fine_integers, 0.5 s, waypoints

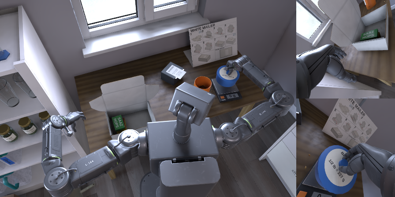R 584 -399 154, -1 -1 -100, 100 -6 -1, 21, tips 13 22 104, 17 56 105, 3 56 106, -10 49 102, -23 51 91. L 288 494 166, 7 -5 -100, -84 53 -9, 70, tips 13 2 105, 18 -80 106, 3 -81 105, -11 -81 102, -23 -81 90. Base. Camera -345 132 1261, 57 -1 -82, -7 -100 -3
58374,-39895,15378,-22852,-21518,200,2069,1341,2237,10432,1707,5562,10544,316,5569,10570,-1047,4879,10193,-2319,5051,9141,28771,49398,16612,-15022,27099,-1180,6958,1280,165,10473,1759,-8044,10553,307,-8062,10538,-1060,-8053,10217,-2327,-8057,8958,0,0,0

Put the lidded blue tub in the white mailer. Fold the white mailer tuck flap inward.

54821,-28992,24824,-19435,-24711,142,599,1576,4243,9821,1752,4260,10149,409,4794,10244,-1048,4874,10196,-2319,5046,9143,28774,49432,16580,-15020,27098,-1186,6983,1265,164,10470,1755,-8019,10550,309,-8051,10540,-1055,-8019,10226,-2295,-8041,8953,11,1,0
